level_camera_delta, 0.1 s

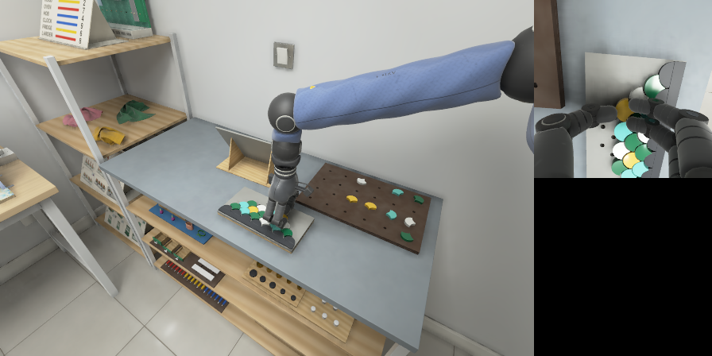R 48 600 554, 0 100 1, -54 0 -84, 14, tips 0 -20 159, 15 17 160, -15 16 160. Camera 629, 0 62 78, 100 0 0

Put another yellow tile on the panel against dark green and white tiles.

R500499500500500500501t500499500i500501500m500501500
